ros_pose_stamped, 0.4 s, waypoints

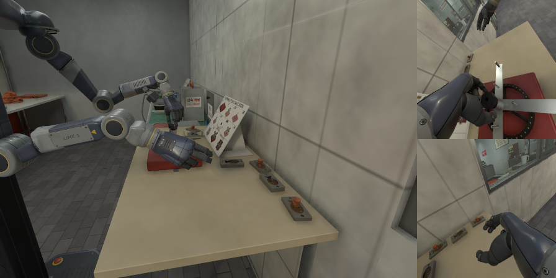R 639 -237 200, 65 49 -57, 60 -80 0, 51, tips 15 14 124, 24 79 125, 6 79 125, -10 41 66, -21 39 60. L 572 192 176, 1 -2 -100, -43 90 -2, 32, tips 15 -15 124, 15 -79 126, 7 -44 74, -10 -40 66, -22 -39 59. Base. Camera 554 -804 443, 18 93 -33, 98 -19 0
right_pose: {position: {x: 0.6394, y: -0.2375, z: 0.1996}, orientation: {x: -0.841, y: -0.281, z: -0.437, w: 0.147}}
right_gripper: {position: 0.0506}
right_thumb: {thumb_x: 0.0149, thumb_y: 0.0138, thumb_z: 0.1245}
right_index: {index_x: 0.0238, index_y: 0.0793, index_z: 0.1254}
right_middle: {middle_x: 0.0062, middle_y: 0.0795, middle_z: 0.1254}
right_ring: {ring_x: -0.0098, ring_y: 0.0405, ring_z: 0.0662}
right_little: {little_x: -0.0210, little_y: 0.0394, little_z: 0.0597}
left_pose: {position: {x: 0.5719, y: 0.1919, z: 0.1765}, orientation: {x: -0.219, y: 0.976, z: -0.009, w: 0.001}}
left_gripper: {position: 0.0315}
left_thumb: {thumb_x: 0.0149, thumb_y: -0.0150, thumb_z: 0.1243}
left_index: {index_x: 0.0153, index_y: -0.0793, index_z: 0.1256}
left_middle: {middle_x: 0.0065, middle_y: -0.0437, middle_z: 0.0741}
left_ring: {ring_x: -0.0098, ring_y: -0.0402, ring_z: 0.0657}
left_little: {little_x: -0.0217, little_y: -0.0392, little_z: 0.0593}
base: {forward: 0.0000, left: 0.0000, turn_left: 0.000}

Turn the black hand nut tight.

right_pose: {position: {x: 0.6394, y: -0.2376, z: 0.1997}, orientation: {x: -0.841, y: -0.281, z: -0.438, w: 0.147}}
right_gripper: {position: 0.0504}
right_thumb: {thumb_x: 0.0150, thumb_y: 0.0134, thumb_z: 0.1247}
right_index: {index_x: 0.0238, index_y: 0.0791, index_z: 0.1254}
right_middle: {middle_x: 0.0062, middle_y: 0.0791, middle_z: 0.1255}
right_ring: {ring_x: -0.0098, ring_y: 0.0405, ring_z: 0.0663}
right_little: {little_x: -0.0207, little_y: 0.0395, little_z: 0.0598}
left_pose: {position: {x: 0.5717, y: 0.1910, z: 0.1766}, orientation: {x: -0.539, y: 0.842, z: -0.005, w: -0.001}}
left_gripper: {position: 0.0314}
left_thumb: {thumb_x: 0.0147, thumb_y: -0.0151, thumb_z: 0.1243}
left_index: {index_x: 0.0149, index_y: -0.0793, index_z: 0.1256}
left_middle: {middle_x: 0.0065, middle_y: -0.0437, middle_z: 0.0740}
left_ring: {ring_x: -0.0098, ring_y: -0.0402, ring_z: 0.0662}
left_little: {little_x: -0.0215, little_y: -0.0392, little_z: 0.0594}
